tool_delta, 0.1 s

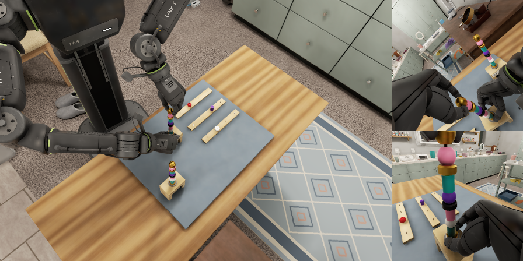R -29 805 438, 14 76 63, 98 -1 -19, 8, tips 16 23 104, 14 49 105, 5 38 52, -8 36 47, -18 35 43. L -31 660 446, 0 100 1, -75 0 66, 5, tips 13 -27 104, 13 -53 105, 6 -36 59, -8 -34 53, -17 -33 47. Base. Camera 892, 6 87 50, 100 -7 0

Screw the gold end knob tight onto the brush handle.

R496499507501500500492t498515496i501488495m500500500r500500500l501499501 L500498500500501567495t500486495i502514495m500500497r500500499l500500499 B500500500
